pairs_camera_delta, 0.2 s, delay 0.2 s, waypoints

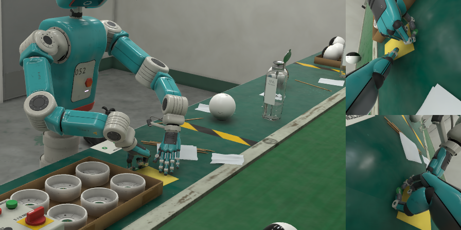R -96 147 1551, -8 93 35, 79 -16 60, 5, tips 11 19 72, 12 41 73, 4 29 44, -6 26 40, -14 26 36. L -17 136 1591, -1 90 44, 14 -44 89, 19, tips 36 -69 49, 18 -94 64, 3 -101 67, -12 -95 64, -26 -82 56. Camera 630, 7 -95 -31

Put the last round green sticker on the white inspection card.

R: position x=+1 y=-8 z=-2 rotation rx=+0.0 ry=-0.1 rz=+0.0 grip=-5 thumb thumb_x=+0 thumb_y=+4 thumb_z=-2 index index_x=+1 index_y=-5 index_z=-2 middle middle_x=+0 middle_y=+0 middle_z=+1 ring ring_x=+0 ring_y=+0 ring_z=+0 little little_x=+0 little_y=+0 little_z=+0 | L: position x=+0 y=+1 z=+1 rotation rx=+1.1 ry=-0.3 rz=+0.0 grip=-15 thumb thumb_x=+1 thumb_y=+0 thumb_z=+0 index index_x=+0 index_y=+0 index_z=+0 middle middle_x=+1 middle_y=+10 middle_z=+9 ring ring_x=+0 ring_y=+0 ring_z=+0 little little_x=+0 little_y=+0 little_z=-1
